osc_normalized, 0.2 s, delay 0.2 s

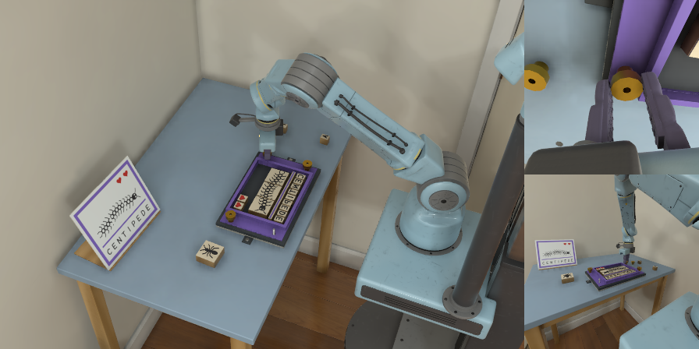R 546 -110 48, 0 0 -100, -38 92 0, 25. Base. Camera 34 1140 1331, 27 -64 -72, -92 -39 0

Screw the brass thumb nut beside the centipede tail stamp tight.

[0.003, 0.003, 0.000, 0.010, -0.002, -0.008, 0.99, 0.000, 0.000, 0.000]
